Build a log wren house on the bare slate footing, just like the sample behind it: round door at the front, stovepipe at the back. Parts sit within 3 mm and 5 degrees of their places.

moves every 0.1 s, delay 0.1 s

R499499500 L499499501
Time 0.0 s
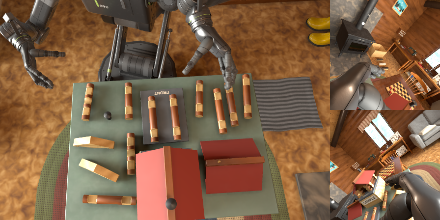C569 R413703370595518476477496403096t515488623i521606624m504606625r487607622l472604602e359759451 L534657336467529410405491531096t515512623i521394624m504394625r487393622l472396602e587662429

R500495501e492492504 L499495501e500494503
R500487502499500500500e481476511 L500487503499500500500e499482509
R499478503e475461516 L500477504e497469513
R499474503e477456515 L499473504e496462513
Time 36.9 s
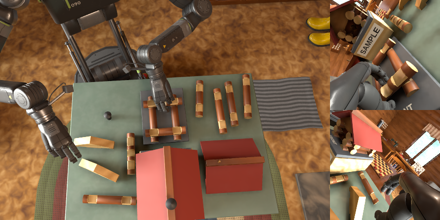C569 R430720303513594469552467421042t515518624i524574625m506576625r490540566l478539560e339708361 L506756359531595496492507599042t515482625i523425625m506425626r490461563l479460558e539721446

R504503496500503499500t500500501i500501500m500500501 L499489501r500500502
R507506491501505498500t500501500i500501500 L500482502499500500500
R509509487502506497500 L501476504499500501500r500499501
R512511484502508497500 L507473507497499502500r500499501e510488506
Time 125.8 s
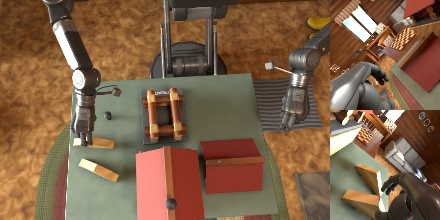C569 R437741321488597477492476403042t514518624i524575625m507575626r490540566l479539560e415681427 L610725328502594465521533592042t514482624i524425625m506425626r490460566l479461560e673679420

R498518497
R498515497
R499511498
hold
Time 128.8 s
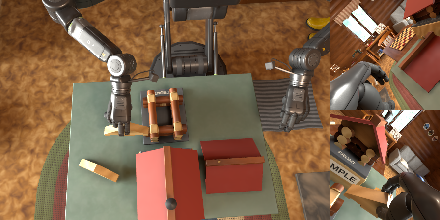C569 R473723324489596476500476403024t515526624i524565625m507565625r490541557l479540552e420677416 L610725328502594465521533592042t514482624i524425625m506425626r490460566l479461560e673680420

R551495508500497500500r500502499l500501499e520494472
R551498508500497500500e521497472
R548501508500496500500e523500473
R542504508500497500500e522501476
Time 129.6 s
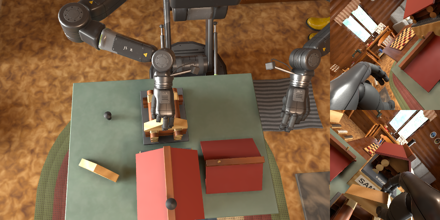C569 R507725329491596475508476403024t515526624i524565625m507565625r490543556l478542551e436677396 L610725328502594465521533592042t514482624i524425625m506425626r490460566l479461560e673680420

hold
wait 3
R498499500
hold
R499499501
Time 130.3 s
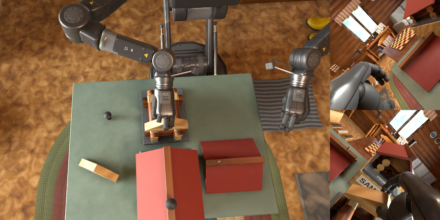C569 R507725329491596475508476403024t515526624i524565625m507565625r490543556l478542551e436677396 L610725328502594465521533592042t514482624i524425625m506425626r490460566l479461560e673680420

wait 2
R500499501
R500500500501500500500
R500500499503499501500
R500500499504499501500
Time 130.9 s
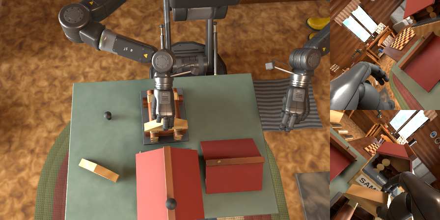C569 R506726329491597476508476403024t515526624i524565625m507565625r490543556l478542551e436677396 L610725328502594465521533592042t514482624i524425625m506425626r490460566l479461560e673680420

R500501500504499501500
R500503501
R500504501501500500500
R499505501
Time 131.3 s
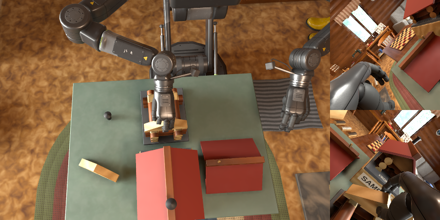C569 R506727328490598481509481402024t515526624i524565625m507565625r490543556l478542551e437677395 L610725328502594465521533592042t514482624i524425625m506425626r490460566l479461560e673680420

R499505501
R500505501
R500504501
R500504501
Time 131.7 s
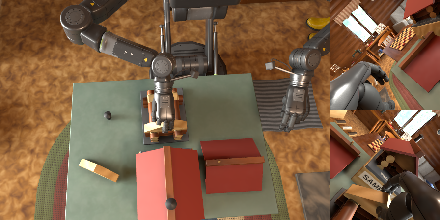C569 R506729328490598481509482402024t515526624i524565625m507565625r490543556l478542551e437678395 L610725328502594465521533592042t514482624i524425625m506425626r490460566l479461560e673680420

R499505501
Rm499490497
hold
hold
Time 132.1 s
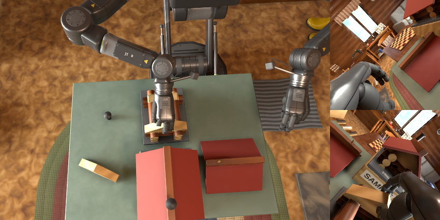C569 R506731328490598481509482402024t515526624i524565625m506565625r490543556l478542551e437679395 L610725328502594465521533592042t514482624i524425625m506425626r490460566l479461560e673680420

R500500501t500513497i499494498m500494498
Rt500502500i500499500m500499500
Rt500499500i500501500m500501500
Rt500499500i500502500m500502500
Rt500498500i500502500
Rt500498500i500502500m500502500
Rt500493500i500507500m500508500r500498502l500499502
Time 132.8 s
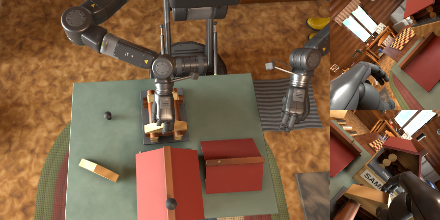C569 R506732328490598481509482402029t515523624i524567625m506567626r490543556l478542551e437679395 L610725328502594465521533592042t514482624i524425625m506425626r490460566l479461560e673680420

Rt500495500i500508500r500499504l500499503
Ri500506500m500506499r500497505l501498506
Rr500499506l500500504
Rr500500504l500500502
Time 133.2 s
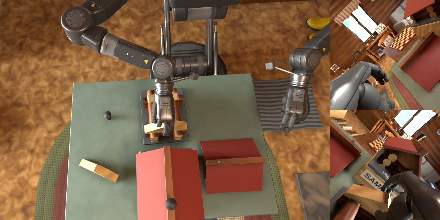C569 R506732328490598481509482402041t515518624i524575625m506575626r490541559l478540554e437679395 L610725328502594465521533592042t514482624i524425625m506425626r490460566l479461560e673680420

Rr500500504l500500502
R499495501r500500502
R500485501r500500502
R494478500500501499500t500501500l500500502
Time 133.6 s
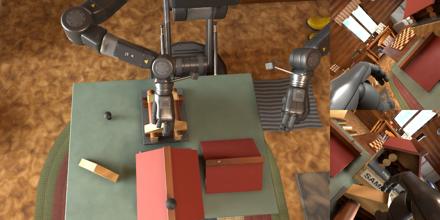C569 R506731328490598481509482402042t515518624i524575625m506575625r490540565l478540557e437679395 L610725328502594465521533592042t514482624i524425625m506425626r490460566l479461560e673680420

R480479497500503497500r500500501e486490513
R465488493500506494500e480495520
R454498489500508492500l501499501e475502526
R450507486500508491500e477506526
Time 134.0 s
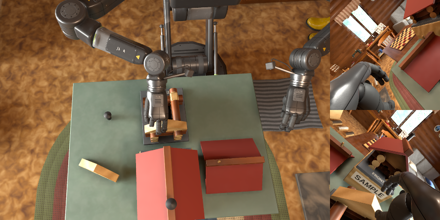C569 R499724327493598481504481402042t515518624i524575625m506575625r490540566l478540559e432676400 L610725328501594465521534592042t514482624i524425625m506425626r490460566l479461560e673679420

R449510483500509491500
R451510480500509491500
R452509478500509492500
R453510476500509492500
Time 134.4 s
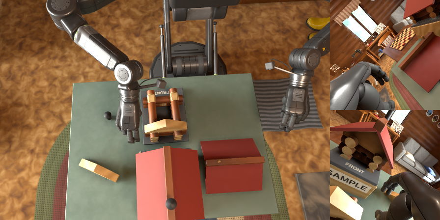C569 R478728319504598482489482402042t515518624i524575625m506575625r490540566l479539560e424679410 L610725328502594465521533592042t514482624i524425625m506425626r490460566l479461560e673680420

R455510474500509491500
R456510473500509491500e501502499
R456509472499508492500
R458509473499508492500
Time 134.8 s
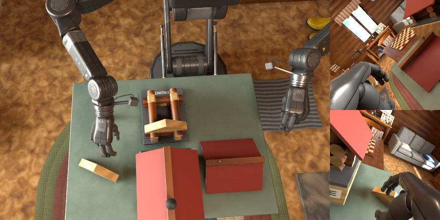C569 R459733308514597482474486404042t515518624i524575625m506575625r490540566l479539560e423681411 L610725328502594465521533592042t514482624i524425625m506425626r490460566l479461560e673680420

R461511475500508492500
R467510479500507494500
R478510485499505496500
R488508492499503498500
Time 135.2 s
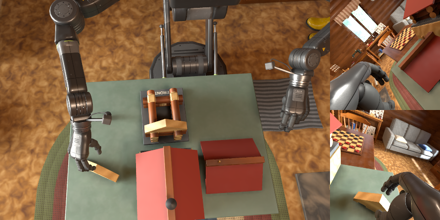C569 R443737297523595480463489408042t515518624i524575625m506575625r490540566l479539560e426683407 L609725328502594465521533592042t514482624i524425625m506425626r490460566l479461560e673680420

R496504498
hold
hold
hold
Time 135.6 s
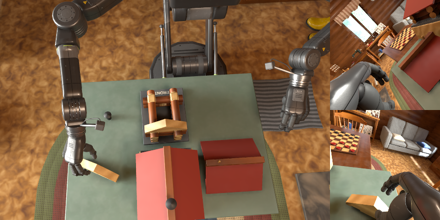C569 R439740295524595478460489409042t515518624i524575625m506575625r490540566l479539560e427685405 L609725328502594465521533592042t514482624i524425625m506425626r490460566l479461560e673680420

hold
R502499501
hold
hold
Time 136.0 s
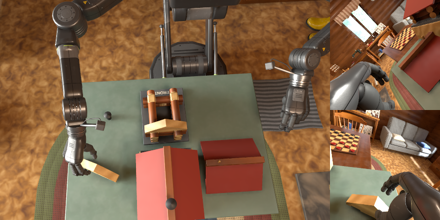C569 R440740295524595478460489409042t515518624i524575625m506575625r490540566l479539560e427685405 L610725328502594465521533592042t514482624i524425625m506425626r490460566l479461560e673680420

hold
R502505499
R504512498
R506517497
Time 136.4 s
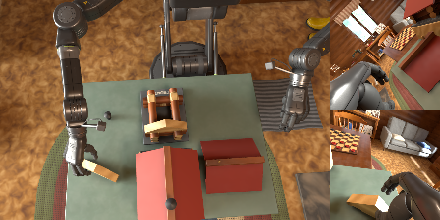C569 R440742295524595478460489409042t515518624i524575625m506575625r490540566l479539560e428685405 L610725328502594465521533592042t514482624i524425625m506425626r490460566l479461560e673679420

R506517497
R504515497
R503511498e506502494
hold
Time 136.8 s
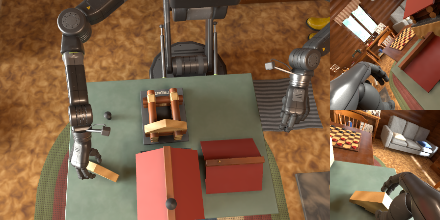C569 R442749293524595478460489409042t515518624i524575625m506575625r490540566l479539560e430689403 L609725328502594465521533592042t514482624i524425625m506425626r490460566l479461560e673680420

R501500501
hold
hold
Rt500503500i500497500m500498500
Rt500505500i500495500m500496500
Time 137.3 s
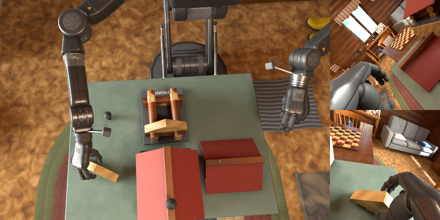C569 R442750293524595478460489409042t515518624i524575625m506575625r490540566l479539560e431689402 L610725328502594465521533592042t514482624i524425625m506425626r490460566l479461560e673679420

Rt500505500i500495500m500496500
Rt500505500i500495500m500496500
Rt500504500i500495500m500496500
Rt500504500i500495500m500496500
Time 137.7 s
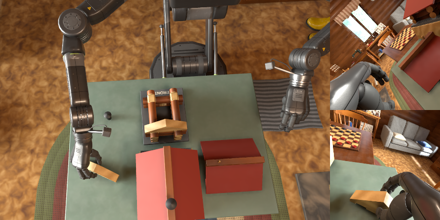C569 R442750293524595478460489409030t515524625i524569625m506571625r490540566l479539560e431689402 L610725328502594465521533592042t514482624i524425625m506425626r490460566l479461560e673679420

Rt500505500i500497500m500496500
Rt500500499i500500499m500496501
Rm500496500
Rt501509498i499494499m500497499l500500499
Rt502519496i499490498m500495497r500500497l500500498
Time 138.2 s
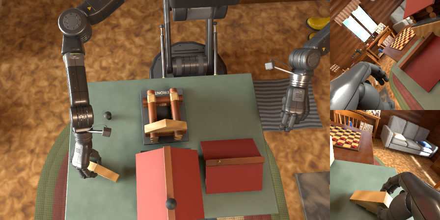C569 R442750293524595478460489409027t515524624i524568625m506566626r490540566l479539560e431689402 L610725328502594465521533592042t514482624i524425625m506425626r490460566l479461560e673679420

Rt502525493i499488497m500492496l501500497
R500496501t502523493r500500497
R499488501i498488497m499491496r500500497l501501497
R500478504r500500497
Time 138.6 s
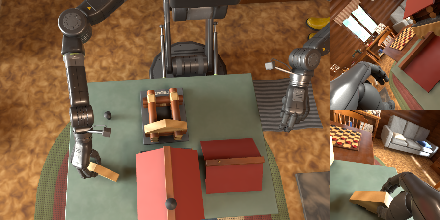C569 R442750293524595478460489409024t515527624i524566625m507566625r490540563l479539557e431688402 L610725328502594465521533592042t514482624i524425625m506425626r490460566l479461560e673679420

R504472516500498500500r500500497l500500498
R509471529500496500500r500500497l500500498
R514472538500494500500
R517474543500493500500r500501497l500501498
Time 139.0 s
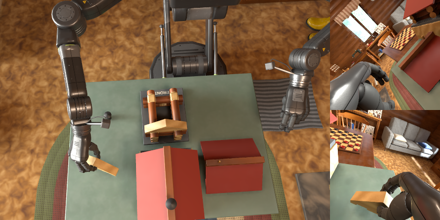C569 R444740299524595479462489408024t514527624i524566626m506566625r491540560l479539554e425684408 L610725328502594465521533592042t514482624i524425625m506425626r490460566l479461560e673679420

R518476545501493500500
R519477545501493499500
R523478543500492499500r499501499l500501499
R526481542500492500500
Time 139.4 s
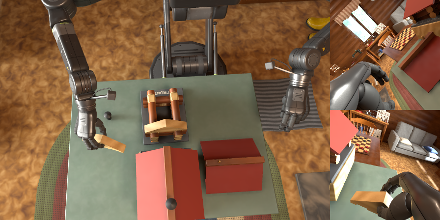C569 R451730317526595481471489405024t514527624i524566626m506566625r491541557l479540552e416681423 L610725328502594465521533592042t514482624i524425625m506425626r490460566l479461560e673679420

R531484541501491500500
R535486539501491500500r500502499l500501499
R538490536501491500500
R541493533501492499500
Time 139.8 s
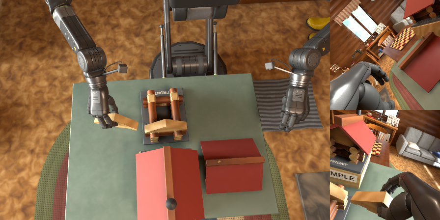C569 R463724334528595484483489402024t514527624i524566626m506566625r490542556l478541551e413679433 L609725328502594465521533592042t514482624i524425625m506425626r490460566l479461560e673679420

R545496531501492499500
R546498529500491500500e502497493
R546499528500491500500
R545499527500492500500
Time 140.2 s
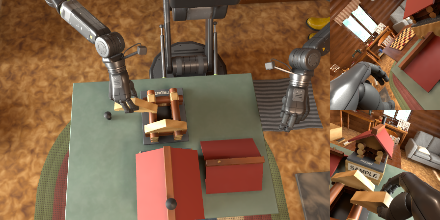C569 R482722347530595488495489401024t514527624i524566626m506566625r490543556l478542551e413679433 L609725328502594465521533592042t514482624i524425625m506425626r490460566l479461560e673679420

R542501525501493500500
R538503522501493500500
R527506516500495500500
R516509510500497499500
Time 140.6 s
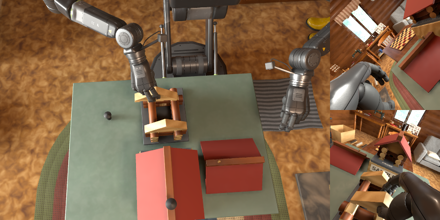C569 R499723357531595492505490401024t514527624i524566626m506566625r490543556l478542551e415679427 L610725328502594465521533592042t514482624i524425625m506425626r490460566l479461560e673680420

R507506505
hold
Rt503521494i498487496
hold
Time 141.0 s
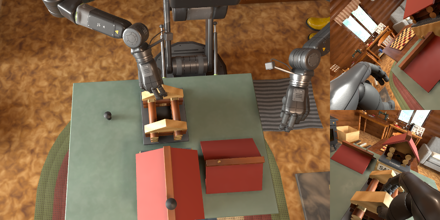C569 R504726360532595493508490401024t514527624i524566626m506566625r490543556l478542551e416680424 L610725328502594465521533592042t514482624i524425625m506425626r490460566l479461560e673680420

hold
hold
R499499501
hold
R499499501
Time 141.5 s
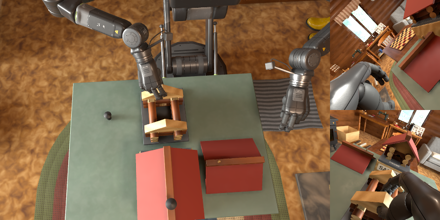C569 R503726360532595493508490401024t514527624i523566625m506566625r490543556l478542551e416680425 L610725328502594465521533592042t514482624i524425625m506425626r490460566l479461560e673680420

hold
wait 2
R500500500
R500502500501500498500
R500503500502500497500
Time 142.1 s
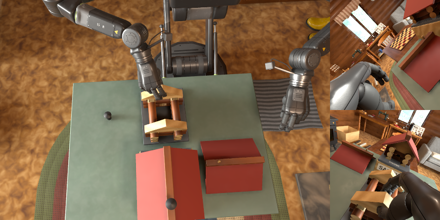C569 R503726359532595493508490401024t514527624i523566625m506566625r490543556l478542551e416680425 L610725328502594465521533592042t514482624i524425625m506425626r490460566l479461560e673680420

R500504501
R500505501501500499500
R500505501500500499500
R500504501
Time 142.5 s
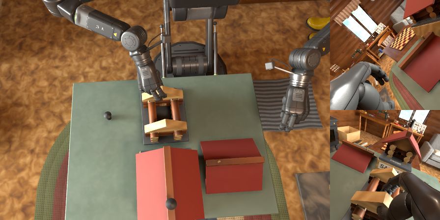C569 R503728359535594495508492401024t514527624i523566625m506566625r490543556l478542551e415681425 L610725328502594465521533592042t514482624i524425625m506425626r490460566l479461560e673680420

R500504501i499487496m500492498
R500505501
R500505501
R500505501
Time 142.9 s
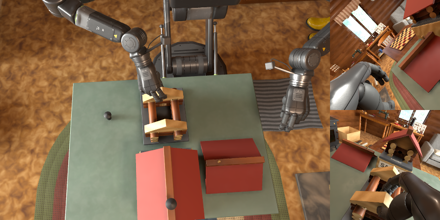C569 R503731359535594495508491401024t514527624i524566625m506566625r490543556l478542551e415682425 L610725328502594465521533592042t514482624i524425625m506425626r490460566l479461560e673680420

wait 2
R500500501t503517495i499490497m500493497
Rt501507499i499496499m500497499
Rt500499500i500501500m500501500
Rt500499500i500501500m500501500
Rt500498500i500502500m500502500
Rt500498500i500502500m500502500
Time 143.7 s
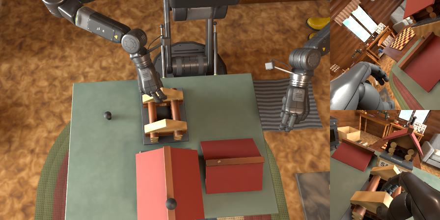C569 R503732359535594495507491401027t515525625i524568626m506568625r490543556l478542551e415682425 L610725328502594465521533592042t514482624i524425625m506425626r490460566l479461560e673680420

Rt500495500i500505500m500505500r500499501l500500501
Rt500493500i500507500m500507500r500498504l500498504
Rr500499503l500499503
Rt500497500r500498506l500499504
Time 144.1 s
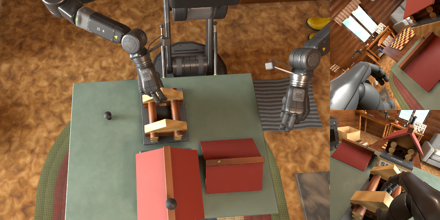C569 R503732359535594495507491401039t514520625i524574626m506574625r490542558l478541553e415682425 L610725328502594465521533592042t514482624i524425625m506425626r490460566l479461560e673680420

Rr500499504
Rr500500504l501498504
R500498500r500500503 L501499501
R499489500l501499503 L505499501500499500500
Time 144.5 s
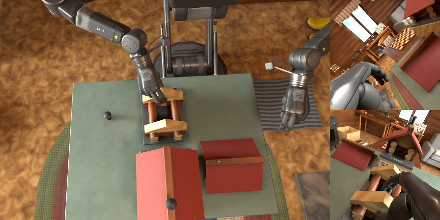C569 R503732359535594495508491401042t514518625i524575626m506575625r490541563l478539557e415682425 L610725328502594465521533592042t514482624i524425625m506425626r490460566l479461560e673680420

R499478501r500500502 L511499502500497500500
R500464499r500500501e501487499 L518499502500496500500
R503457496500500502500e503484492 L523499503500495500500
R515461486499501504500 L529499503500494500500
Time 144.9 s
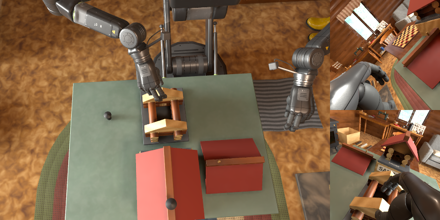C569 R503721359535594494507491401042t514518625i524575626m506576625r490541566l479539559e415679426 L615725328503594466517533593042t514482624i524425625m506425626r490460566l479461560e674680422

R528472476498502507500 L532499503500493500500
R537488469497502509500 L534500502500493500500
R540502467496502509500 L533500502500493500500
R542509466496502509500 L530499502500494500500e504496511
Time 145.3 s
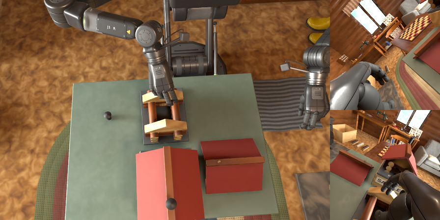C569 R515712348525597491506489401042t514518625i524575626m506576625r490541566l479539559e425674409 L629725329506594466508533594042t514482624i524425625m506425626r490460566l479461560e677680429

R541511467496502509500 L524498502500495500500
R540511467496502509500 L518498502500496500500
R540512468496502509500e554497465 L512499502500497499500
R540512467496502509500 L507498501500498499500
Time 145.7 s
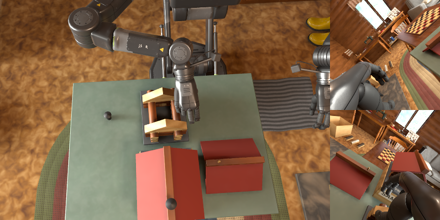C569 R532717333511598486505485401042t514518625i524575626m506576625r490541566l479539559e445673389 L639725330509594467501533594042t514482624i524425625m506425626r490460566l479461560e679679434

R540512467496502509500
R540513467496502509500
R540512466496502508500
R540512466496501508500e562504489
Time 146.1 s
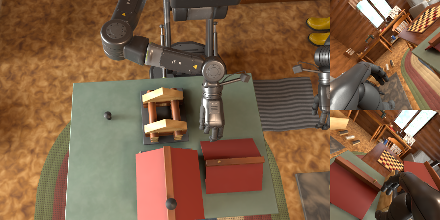C569 R549723319497598482505482402042t514518625i524575626m506576625r490541566l479539559e469673378 L640725330510594467500533594042t514482624i524425625m506425626r490460566l479461560e680679434

R539512467496501509500
R537512469496502508500
R533512472496502507500
R524512479496501505500e547520507
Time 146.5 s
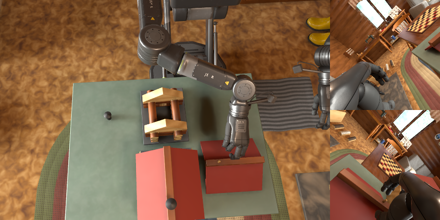C569 R565728305485596478505478402042t514518625i524575626m506576625r490541566l479539559e496676375 L640725330510594467500533594042t514482624i524425625m506425626r490460566l479461560e680679434

R514511487497500503500e531522506
R504509494e515516503
R499504498499500501500
hold
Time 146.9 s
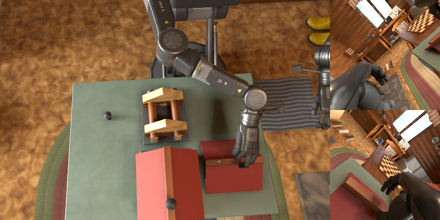C569 R571732299480595476505476403042t514518625i524575626m506576625r490541566l479539559e510683377 L640725330510594467500533594042t514482624i524425625m506425626r490460566l479461560e679679434

hold
hold
hold
L499499501
hold
R498499501
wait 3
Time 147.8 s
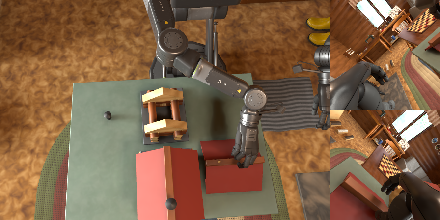C569 R570732299480595475505476403042t514518625i524575626m506576625r490541566l479539559e510683377 L640725330510594467500533594042t514482624i524425625m506425626r490460566l479461560e679679434

R498505499
R496512497
R495517497e502518502
R495517497
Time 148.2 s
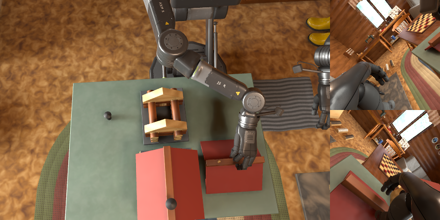C569 R570736298480595475505476403042t514518625i524575626m506576625r490541566l479539559e511685377 L640725330510594467500533594042t514482624i524425625m506425626r490460566l479461560e679679434

R495515497
R497509497
R498505500
hold
